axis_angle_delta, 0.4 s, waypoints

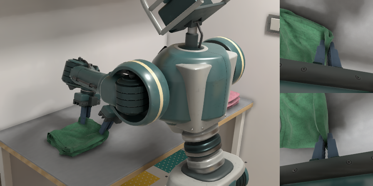R 406 7 830, 39 20 -90, 1 -98 -21, 7. L 529 1 829, -5 21 -98, 1 -98 -22, 8. Base. Camera -607 943 1545, 62 -70 -37, -74 -67 4

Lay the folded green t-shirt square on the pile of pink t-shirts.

right position: -3.3 2.1 11.1; rotation: -0.89 -0.04 0.45 12.9; gripper: 0.4
left position: -3.3 3.4 11.3; rotation: -0.89 -0.01 0.45 13.1; gripper: 0.4
base: 0.0 0.0 0.0
